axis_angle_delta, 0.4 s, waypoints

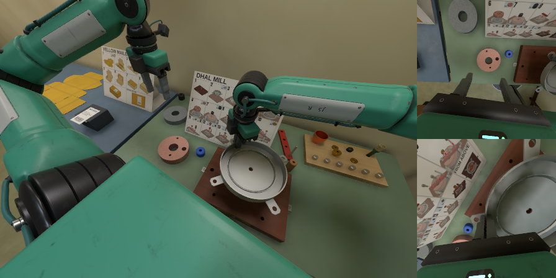R 430 130 159, 0 -1 -100, -60 -80 1, 3. L 367 409 303, 0 0 -100, 0 -100 0, 65. Base. Camera 119 46 549, 54 36 -77, 56 -83 0

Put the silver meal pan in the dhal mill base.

right position: -0.1 -0.1 -5.7; rotation: -0.81 0.58 0.01 1.3; gripper: 0.0
left position: 0.0 0.0 0.0
base: 0.0 0.0 0.0
